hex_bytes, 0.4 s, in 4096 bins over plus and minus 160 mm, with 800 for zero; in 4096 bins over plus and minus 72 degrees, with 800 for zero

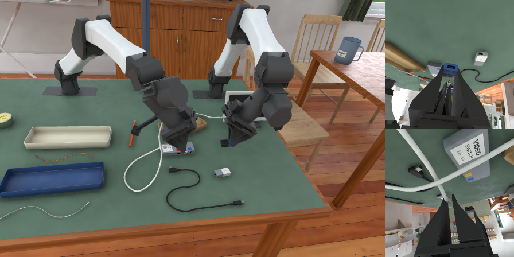R 16 502 551, 65 76 -2, 6 -2 100, 10. L 169 489 582, -54 84 -1, 9 5 -99, 21. Camera 558, 6 61 79, 100 -9 0

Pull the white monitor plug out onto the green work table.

8487E6A2C8058047E3FFF8018007FF800800800DB5
